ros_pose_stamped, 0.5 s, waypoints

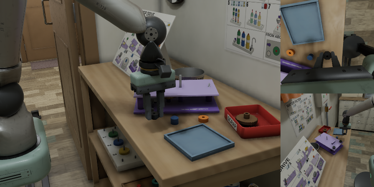R 425 -222 860, 0 0 -100, -100 -4 0, 25. Base. Camera 128 -935 1214, 32 88 -35, 93 -36 -5
pose: {position: {x: 0.4252, y: -0.2217, z: 0.8601}, orientation: {x: -0.722, y: 0.692, z: 0.000, w: 0.001}}
gripper: {position: 0.0249}
base: {forward: 0.0000, left: 0.0000, turn_left: 0.000}

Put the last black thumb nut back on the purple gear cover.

pose: {position: {x: 0.5509, y: -0.1673, z: 0.8930}, orientation: {x: -0.888, y: 0.460, z: 0.002, w: -0.002}}
gripper: {position: 0.0000}
base: {forward: 0.0000, left: 0.0002, turn_left: 0.000}
